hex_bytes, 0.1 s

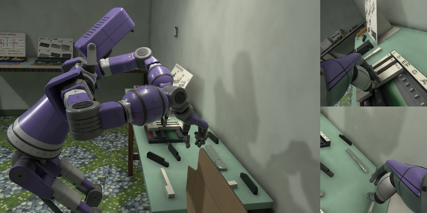R 143 440 906, 0 100 -1, 91 0 42, 27, tips 15 26 124, 24 68 125, 6 68 126, -10 40 66. L 47 526 1309, -1 100 5, 19 5 -98, 0, tips 15 -39 125, 24 -52 126, 7 -51 125, -10 -40 66. Base. Camera 1415, 1 32 95, 100 -5 0

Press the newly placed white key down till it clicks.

800800800800800800B90800800800800800800800800800800800800808803813800800800FEA8018227F4800800800800800800800800800800800800
